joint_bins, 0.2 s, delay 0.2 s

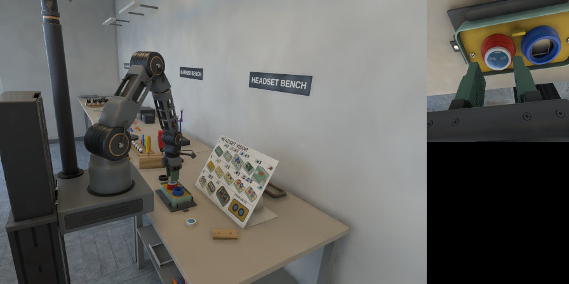R joints -27 30 132 0 17 26, 352 152 105, 1 0 -100, 2 -100 0, 39. Torso joints 585. Base. Camera -61 -870 610, 50 81 -29, 86 -51 5

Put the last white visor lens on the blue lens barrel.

128 128 128 128 128 128 107 128 128 128 128
